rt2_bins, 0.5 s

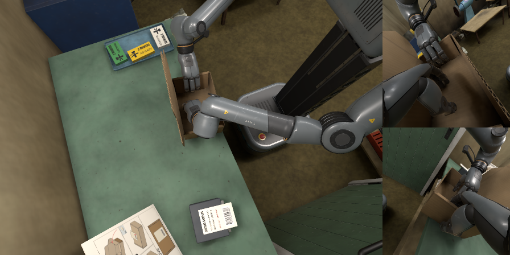R 534 -132 828, 2 7 -100, 19 98 7, 30, tips 17 34 124, 27 81 125, 6 81 125, -16 80 121. L 576 15 819, 0 0 -100, -3 100 0, 50, tips 17 -14 124, 27 -80 125, 6 -80 125, -16 -81 121. Base. Camera 698 296 1657, -10 -28 -96, -93 36 -1

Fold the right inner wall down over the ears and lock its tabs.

0 128 126 129 158 121 128 191 128 132 128 128 128 128 128 128 128 128 128 128 128 128 128 128 128 128 112 128 128 128 128 128 128 128 128 128 128 128 128 128 128 128
